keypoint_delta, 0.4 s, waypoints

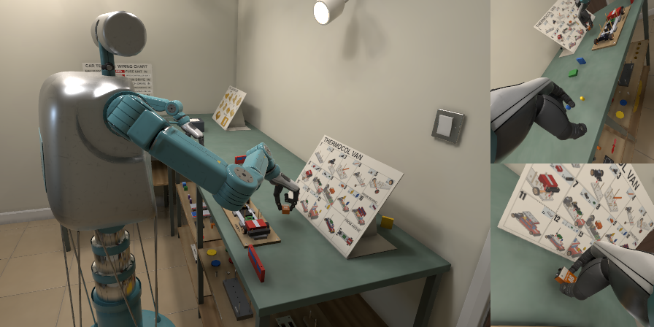R 166 544 1033, 1 100 0, 100 -1 -5, 11, tips 15 27 124, 15 63 125, 7 44 67. L -217 488 1439, -1 100 -2, -97 -1 23, 25, tips 15 -19 124, 15 -75 126, 6 -43 74. Base. Camera 600, 1 35 94, 100 -4 0

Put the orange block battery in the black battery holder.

R410481503510500493487500504t501511497i501490497m500500497 L500500500495500501504500499t500500500i500500500m500500500 B500500500
